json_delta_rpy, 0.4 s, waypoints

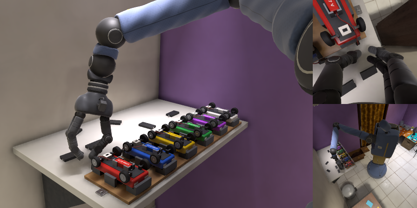R 531 -597 850, 15 35 -92, 90 33 27, 16, tips 0 -21 177, 15 18 178, -15 17 178. Base. Camera 356 109 1231, -4 -95 -31, -100 3 3

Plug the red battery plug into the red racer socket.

{"arm": {"position": {"x": -4.5, "y": -35.1, "z": 11.7}, "rotation": {"roll": -16.8, "pitch": 5.4, "yaw": 19.8}, "grip": 0.09, "thumb": {"thumb_x": 0.0, "thumb_y": 1.1, "thumb_z": -0.6}, "index": {"index_x": 0.0, "index_y": 0.3, "index_z": -0.1}, "middle": {"middle_x": 0.0, "middle_y": -0.2, "middle_z": -0.4}}}
